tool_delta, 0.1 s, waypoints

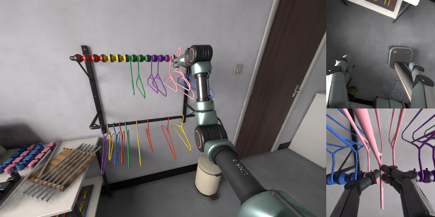R 92 33 722, -21 19 96, -98 0 -21, 1, tips 0 -9 146, 12 9 147, -12 9 147. L -494 289 -36, 0 100 0, 87 0 50, 126, tips 0 75 145, 12 -74 147, -12 -74 147. Base. Head -30 23. Camera 642, 0 39 92, 100 0 0

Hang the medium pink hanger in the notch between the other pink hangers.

R503502538500501500499t500507497i500496499m500495498 L500500500500500500500 B500500500 E501500
